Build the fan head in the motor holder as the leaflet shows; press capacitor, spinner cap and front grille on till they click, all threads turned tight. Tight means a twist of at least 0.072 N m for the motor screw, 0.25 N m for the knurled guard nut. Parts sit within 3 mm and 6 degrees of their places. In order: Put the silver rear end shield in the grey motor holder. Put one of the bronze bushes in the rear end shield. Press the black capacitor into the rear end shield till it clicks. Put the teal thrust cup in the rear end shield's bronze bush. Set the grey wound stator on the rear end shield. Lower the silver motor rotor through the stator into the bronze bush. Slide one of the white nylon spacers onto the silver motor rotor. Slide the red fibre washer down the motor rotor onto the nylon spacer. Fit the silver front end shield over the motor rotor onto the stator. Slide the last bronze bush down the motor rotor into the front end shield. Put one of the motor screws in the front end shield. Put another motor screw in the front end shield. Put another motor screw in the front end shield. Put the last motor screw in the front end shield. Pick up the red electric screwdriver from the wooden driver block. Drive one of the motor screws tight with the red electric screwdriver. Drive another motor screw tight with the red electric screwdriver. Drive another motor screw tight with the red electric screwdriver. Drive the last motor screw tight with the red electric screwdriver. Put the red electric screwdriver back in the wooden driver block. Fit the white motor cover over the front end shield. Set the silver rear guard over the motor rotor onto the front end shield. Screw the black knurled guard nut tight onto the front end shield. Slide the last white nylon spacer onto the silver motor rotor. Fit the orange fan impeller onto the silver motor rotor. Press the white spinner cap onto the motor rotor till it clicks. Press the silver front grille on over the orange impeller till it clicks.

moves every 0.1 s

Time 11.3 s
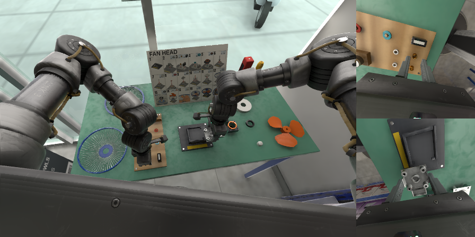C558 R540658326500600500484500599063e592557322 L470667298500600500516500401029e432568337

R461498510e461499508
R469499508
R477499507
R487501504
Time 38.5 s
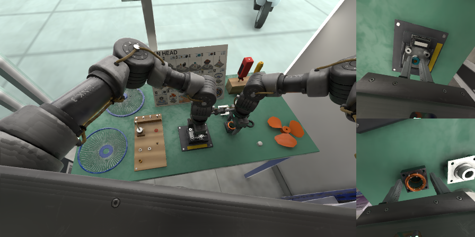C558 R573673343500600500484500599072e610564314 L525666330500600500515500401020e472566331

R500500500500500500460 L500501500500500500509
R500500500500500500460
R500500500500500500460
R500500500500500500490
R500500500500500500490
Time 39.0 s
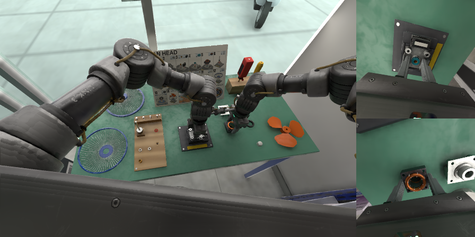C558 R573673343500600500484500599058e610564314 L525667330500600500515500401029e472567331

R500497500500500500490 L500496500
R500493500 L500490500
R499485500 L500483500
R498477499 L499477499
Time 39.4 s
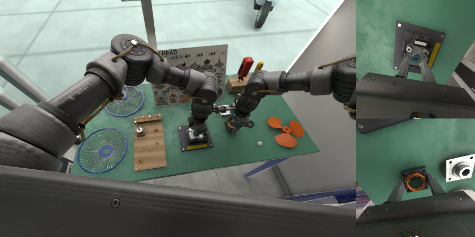C558 R573670342500600500484500599058e611562314 L525662330500600500515500401029e471564331

R493472498 L496477499500500500493
R485471496 L492480499e493484505
R475473494e489482507 L484484501e484483506
R466476491e482483510 L474486502
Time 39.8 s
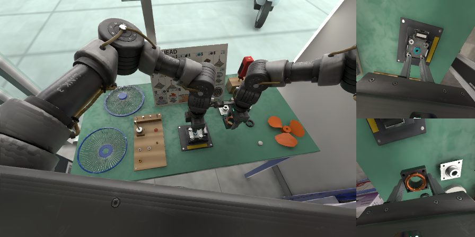C558 R566658340500600500484500599058e610554315 L520653330500600500515500401022e467557334

R457480489 L464486502
R451488487 L454486502
R448494487 L448486503
R448498487 L446486503
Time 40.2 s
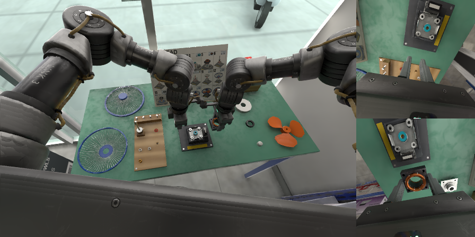C558 R546654336500600500484500599058e598553320 L501648331500600500515500401022e450552338

R450499487 L446486503
R455499487e461503509 L446486503e446484499
R462498489e466501506 L446486503e448484495
R471498492e474501504 L446487502e446485492
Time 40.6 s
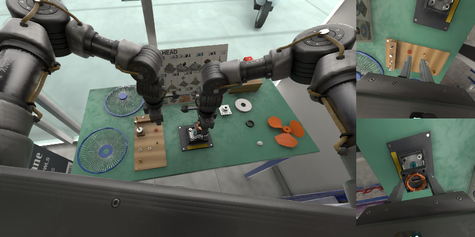C558 R529654331500600500484500599058e582554323 L479642332500600500515500401022e428546337

R481499495e484503502 L447489502
R491502497e491501501 L451492503
R497504499e497502500 L459495502
R500504500 L467498502
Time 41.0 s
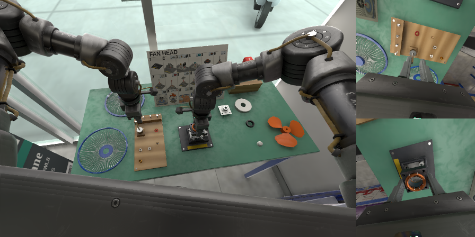C558 R525656330500600500484500599058e577556324 L460639333500600500515500401022e407542332

R500503499 L478500501
L488501500
R500499500 L495502500
L499504500
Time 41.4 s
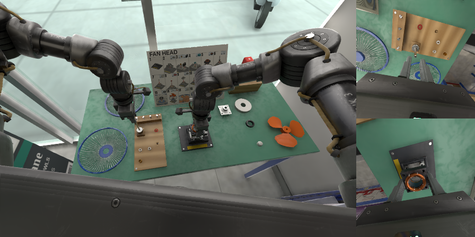C558 R525657330500600500484500599058e577557324 L454640334500600500515500401022e401543330

L500504500
hold
hold
hold
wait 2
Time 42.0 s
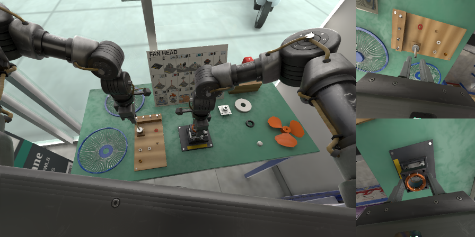C558 R525657330500600500484500599058e577557324 L454641334500600500515500401022e401543330

R500501500 L500503500
R500504500 L500507500
R500508500 L500516500
R500510500 L500522500
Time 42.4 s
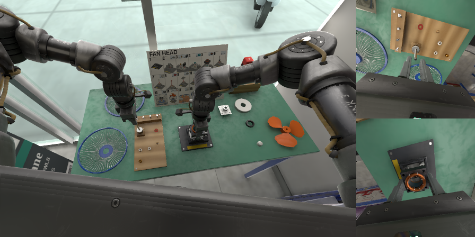C558 R525660330500600500484500599058e577558324 L454645334500600500515500401022e401546330

R500510500 L500525500
R500507500 L500522500
R500505500 L500516499
R500503499 L500508499
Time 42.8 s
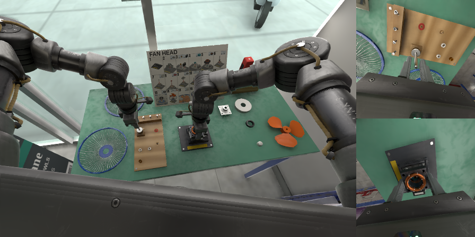C558 R525663330500600500484500599058e576561324 L454653334500600500515500401022e402553331

L500503499
hold
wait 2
R500501500500500500512 L500500500500500500478
hold
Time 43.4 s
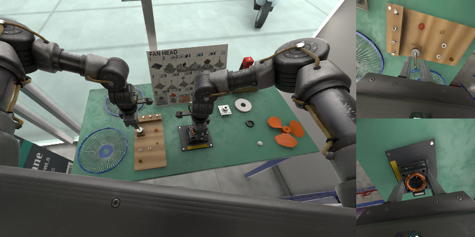C558 R525663330500600500484500599058e576562324 L454654334500600500515500401022e402554331

hold
hold
hold
hold
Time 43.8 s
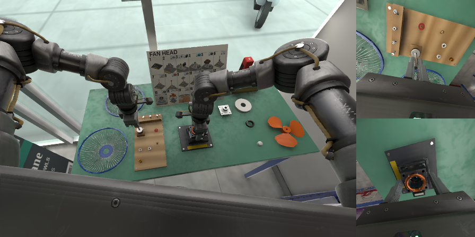C558 R525663330500600500484500599070e576562324 L454654334500600500515500401008e402554331

R500496499 L501497500
R500490499 L500491500
R501483500 L500485500
R501479500 L501481500
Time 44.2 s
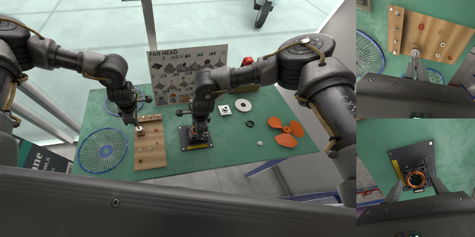C558 R525660330500600500484500599070e577559324 L454651334500600500515500401008e402552330

R502482501500500500508 L504481499
R504490503 L510484499e509486503
R510497509 L519488499e519488507
R518499516 L529488499
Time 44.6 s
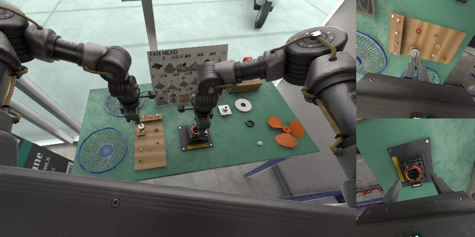C558 R528655333500600500484500599078e580556324 L460644334500600500515500401008e406547332

R527500523 L540488498
R535501529 L548489496
R540500534 L553488496
R541500536e519494495 L555488496e553492507
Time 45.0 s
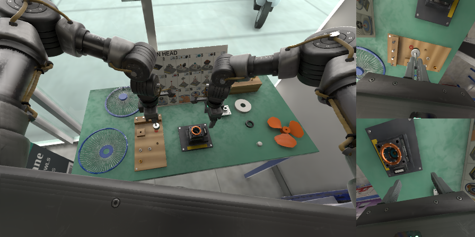C558 R542656345500600500484500599078e588555322 L480640333500600500515500401008e423545337

R541501537 L554488496e552491504
R542502537 L553488497e552494501
R541504536 L553489497e549494499
R539506533 L554490497e550495496
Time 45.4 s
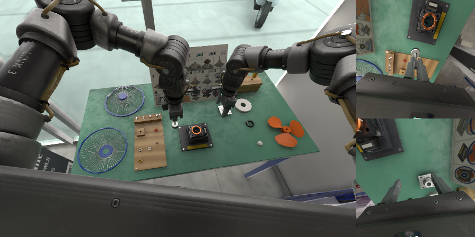C558 R559656361500600500484500599078e593553321 L502635331500600500515500401008e445541338

R533506529 L552492496e549496493
R526506523 L548494496e547491490
R516506515 L540497497e541491489
R508506508 L530498498e530493491
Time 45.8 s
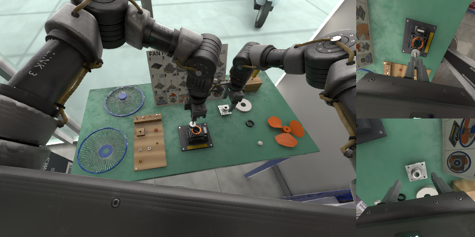C558 R568658369500600500484500599078e592556321 L519632330499600500515500401008e464538334

R503507503 L519500499
R501507501 L509502500
R500505500 L503504500
L501504500
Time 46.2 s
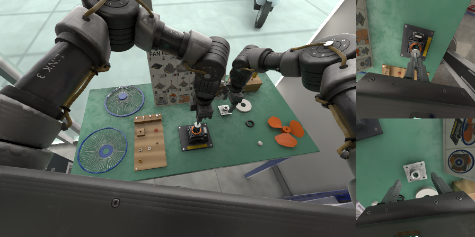C558 R570662369500600500484500599078e591559321 L525634330500600500515500401008e470538332

L500503499
hold
hold
L500500500
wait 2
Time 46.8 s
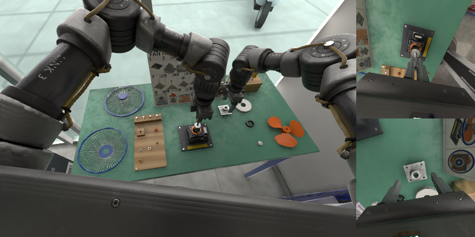C558 R569662369500600500484500599078e591559321 L525635330500600500515500401008e470539332

R500500500
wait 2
L499503500
L499506500
L499511500
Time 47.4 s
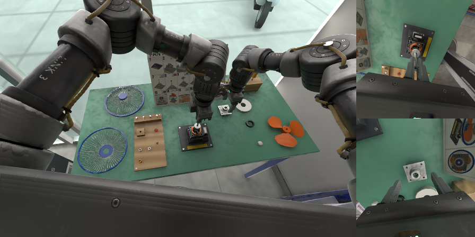C558 R569662370500600500484500599078e591559322 L525636330500600500515500401008e470540333

L499513500
L499513499
L500511499
L500511499
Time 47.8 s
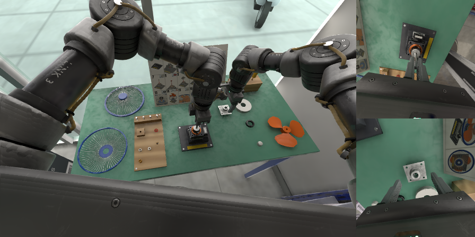C558 R569662370500600500484500599078e591559321 L524642330500600500515500401008e470545333

L500511500
L500512500
L500511500
L500508500
